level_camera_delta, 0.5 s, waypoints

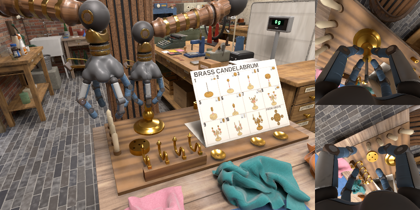R -173 300 604, 0 100 1, 76 0 65, 91, tips 0 -56 179, 56 0 179, 0 55 179, -55 0 179. L -59 369 796, 0 100 0, -14 0 99, 37, tips 0 29 179, 29 0 179, 0 -28 179, -29 0 179. Base. Camera 515, -2 44 90, 100 4 0

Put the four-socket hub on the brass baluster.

R582597533499435499501t500500500i500500500m500500500r500500500 L506395505t500500499i501500500m500499500r500500500 B500500500
